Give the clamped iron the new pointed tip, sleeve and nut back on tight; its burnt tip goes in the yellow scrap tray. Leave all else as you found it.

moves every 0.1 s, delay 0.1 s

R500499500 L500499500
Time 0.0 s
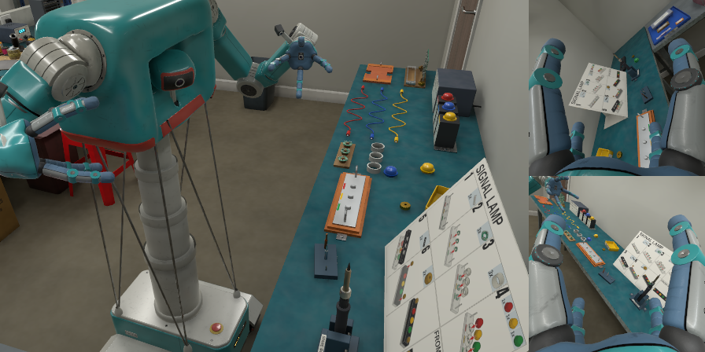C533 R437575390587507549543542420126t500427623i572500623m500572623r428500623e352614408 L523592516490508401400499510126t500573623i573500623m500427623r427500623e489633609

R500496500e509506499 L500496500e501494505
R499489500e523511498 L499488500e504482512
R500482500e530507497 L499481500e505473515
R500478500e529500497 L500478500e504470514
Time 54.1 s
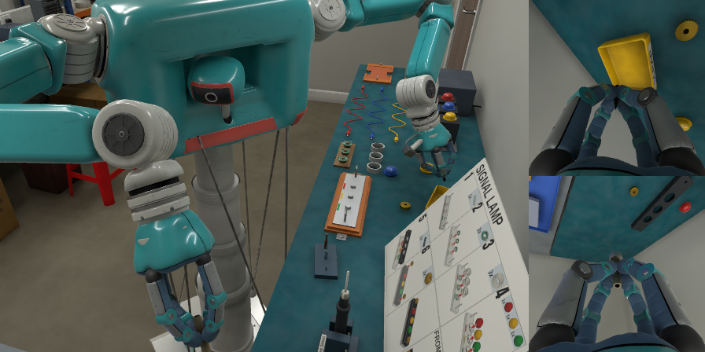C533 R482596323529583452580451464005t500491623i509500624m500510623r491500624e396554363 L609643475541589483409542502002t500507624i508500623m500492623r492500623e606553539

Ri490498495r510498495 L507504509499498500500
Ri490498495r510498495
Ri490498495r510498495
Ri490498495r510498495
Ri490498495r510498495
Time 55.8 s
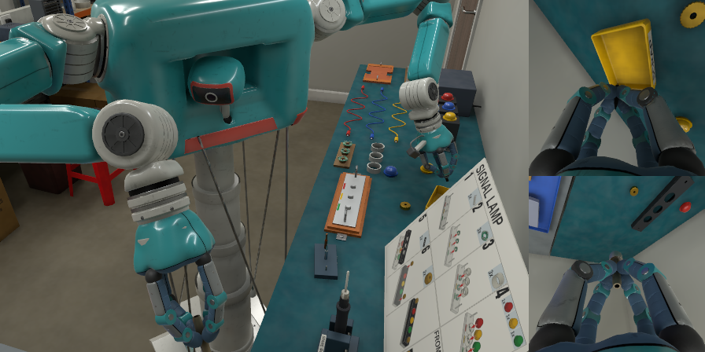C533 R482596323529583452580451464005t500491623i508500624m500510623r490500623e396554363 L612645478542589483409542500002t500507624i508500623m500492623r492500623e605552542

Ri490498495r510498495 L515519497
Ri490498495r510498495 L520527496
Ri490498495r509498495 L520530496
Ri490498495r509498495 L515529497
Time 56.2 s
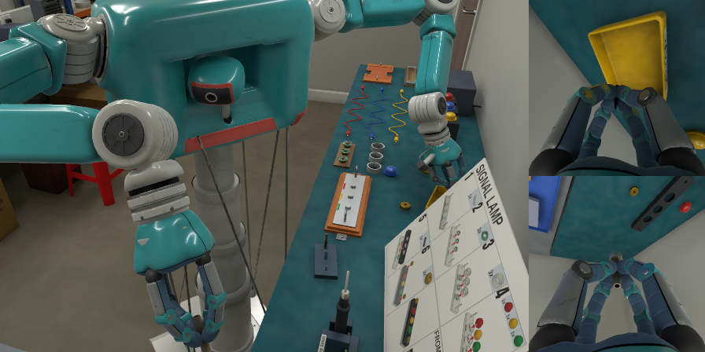C533 R482596323529583452580451464005t500491623i508500624m500510623r490500623e396554363 L620655477542589483409542500002t500507624i508500623m500492623r492500623e606558539

Ri490498495r509498495 L508525498
Ri490498495r509498496 L503519500e501514494
Ri490498495r509498496 L500513501e501509494
Ri490498495r509498496
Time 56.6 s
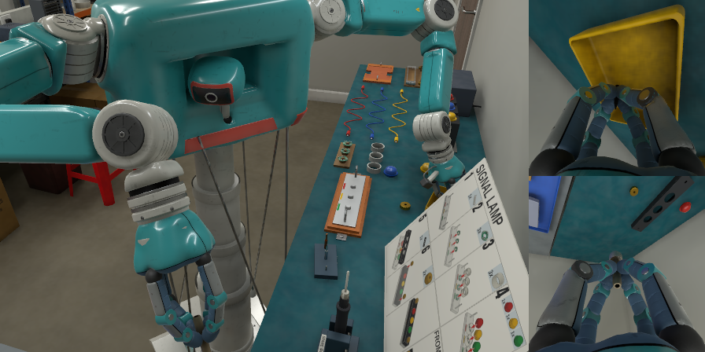C533 R482596323529583452580451464005t500491623i508500624m500510623r490500624e396554363 L623666476542589483409542500002t500507624i508500623m500492623r492500623e607567536

Ri490498495r510498495
Ri490498495r510498495
Ri490498495r510498495 Lt500493496
Ri490498495r510498495 Lt500495497i495500497m500505497r505500497
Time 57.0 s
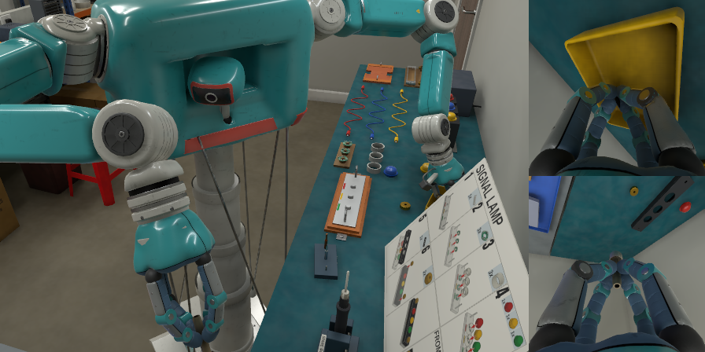C533 R482596323529583452580451464005t500491623i508500624m500510623r490500624e396554363 L623667476542589483409542500002t500507624i508500623m500492623r492500623e607567536

Ri490498495r509498495 Lt500499499i499500499m500501499r501500499
Ri490498495r509498495 L500499501499499500500t500501500i501500500m500499500r499500500
Ri490498495r509498495 Lt500503500i502500500m500498500r498500500
Ri490498495r509498495 L500499500t500503500i503500500m500497500r497500500
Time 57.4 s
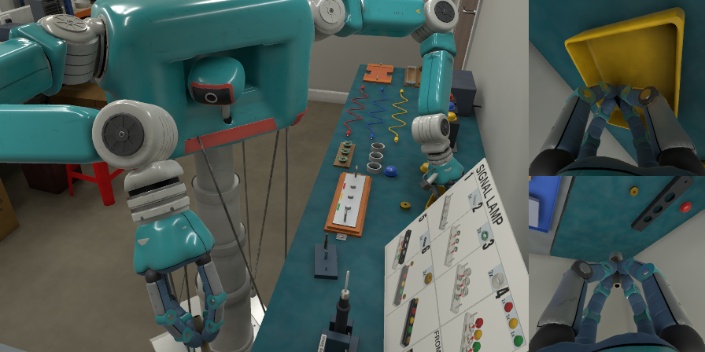C533 R482596323529583452580451464005t500491623i508500624m500510623r490500623e396554363 L623667476542589483409542499005t500509624i509500623m500491623r491500623e607567536

Ri490498495m501494496r509498495 Lt500506500i505500500m500495500r495500500
Ri490498495r509498495 L499496500500499500500t500513499i513500500m500487500r487500500
Ri490498495r509498496 L498484500t500512499i513500500r487500500
Ri490498495r509498496 L495472498500500500500
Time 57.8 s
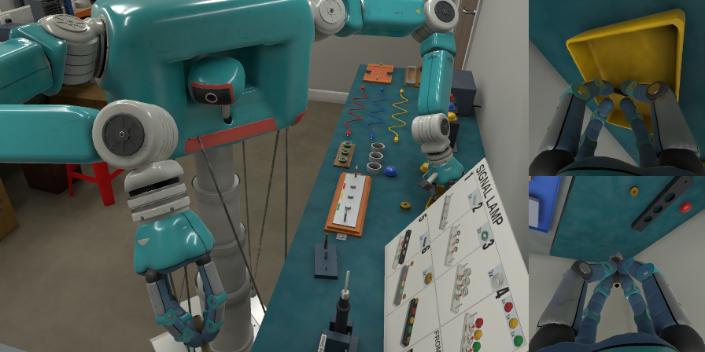C533 R482596323529583452580451464005t500491623i508500624m500510622r490500623e396554363 L622664476542589483409542498026t500520623i519500623m500481623r481500623e607565536

Ri490498494r509498495 L487464493i505500500r495500500
Ri490498495r510498495 L479459490
Ri490498495m501494498r510498495 L475458488
Ri490498495r509498495 L472461486500499501500
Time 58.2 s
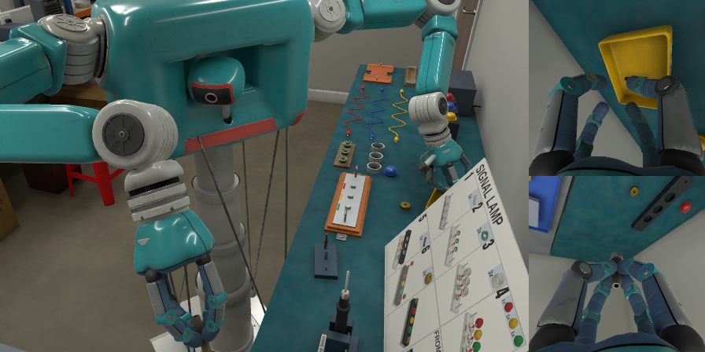C533 R482596323529583452580451464005t500491623i508500624m500510622r490500623e396554363 L616650473542589483409542498033t500523623i524500623m500477623r476500623e607559537

Ri490498495r509498495 L466469483499496502500
Ri490498495r509498495 L461477480498494503500
Ri490498495m501494497r509498496 L458486478497491505500
Ri490498495r509498496 L457493477497489506500
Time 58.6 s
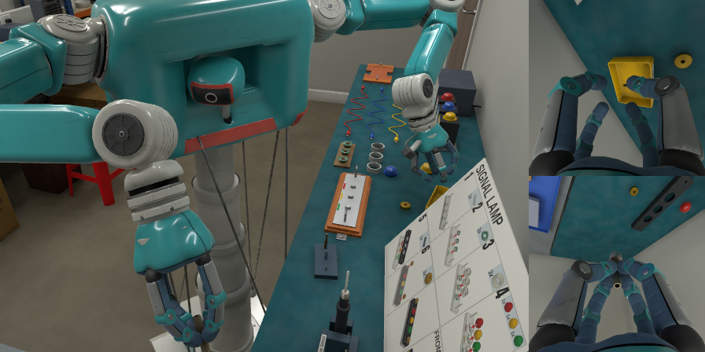C533 R482596323529583452580451464005t500491623i508500624m500510623r490500623e396554363 L598637463539591484408538489034t500523623i524500623m500477623r476500623e609561530

Ri490498495r509498496 L456497476497488506500e504532459
Ri490498495r510498495 L455499477497488506500e501532456
Ri490498495r510498495 L455500477498488506500
Ri490498495r510498495 L456501477498489507500
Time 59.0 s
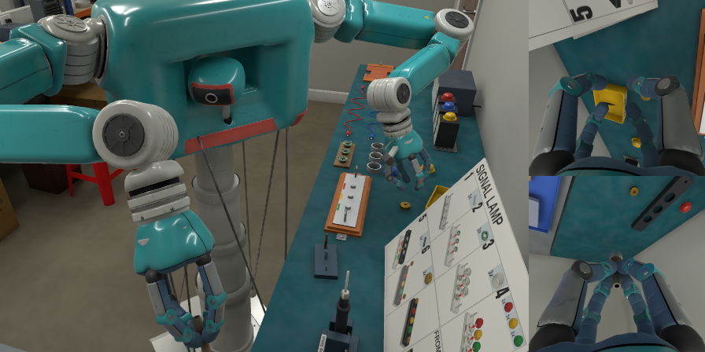C533 R482596323529583452580451464005t500491623i508500624m500510623r490500624e396554363 L581637454534593486408530473034t500523623i524500623m500477623r476500623e610571516

Ri490498495r509498495 L457503477498489507500
Ri490498495r509498495 L456506477500489508500
Ri490498494r509498495 L456507477501489509500
Ri490498494r509498495 L457509477501489510500
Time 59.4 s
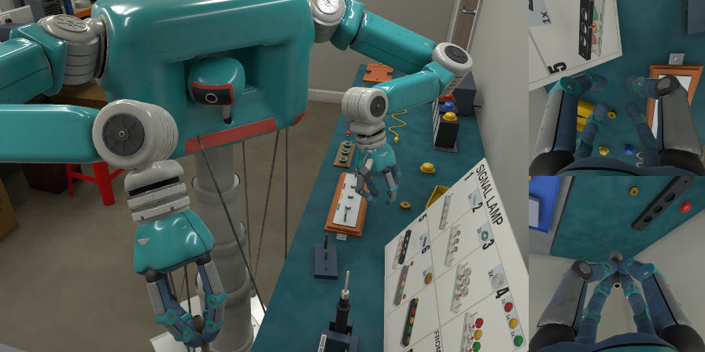C533 R482596323529583452580451464005t500491623i508500624m500510623r490500624e396554363 L562640443525596490412519457034t500523623i524500623m500477623r476500623e605586496

Ri490498495r509498495 L458512477502490511500
Ri490498495r509498495 L459513478502491512500
Ri490498495r509498495 L461513480503491511500
Ri490498495r509498495 L466512483503492510500
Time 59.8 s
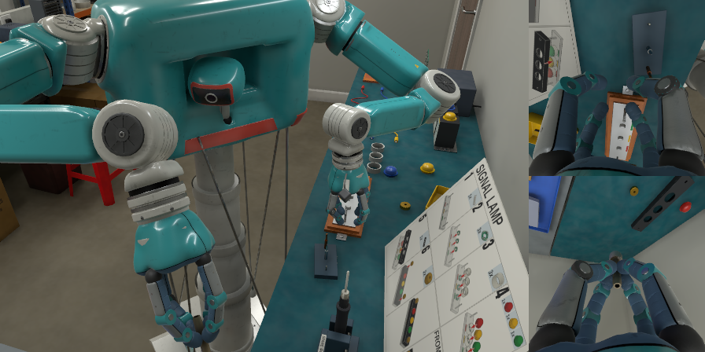C533 R482596323529583452580451464005t500491623i508500624m500510623r490500623e396554363 L543645433510599496417506444034t500523623i524500623m500477623r476500623e595597482

Ri490498495r509498496 L474509487502494508500
Ri490498495r509498496 L483505491501497505500
Ri490498495m501494496r509498496 L491502496501499502500
Ri490498495r509498495
